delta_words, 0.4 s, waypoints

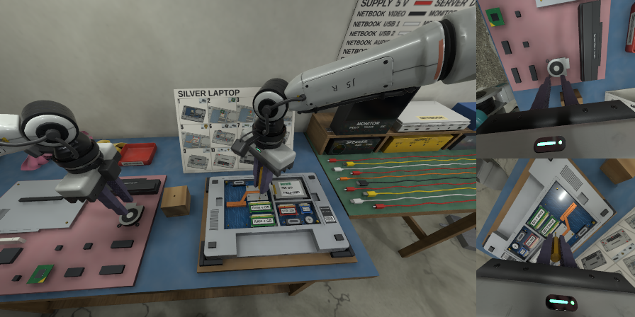R 65 405 296, 1 100 0, -58 1 82, 17. L -307 419 243, 0 100 0, -5 -1 100, 26. Base. Head 0 45. Camera 1333, 0 71 71, 100 0 0

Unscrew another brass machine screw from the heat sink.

R right 2 down 5 ccw 55 close 17 L left 1 down 1 away 1 tipaway 0 close 1 B500500500
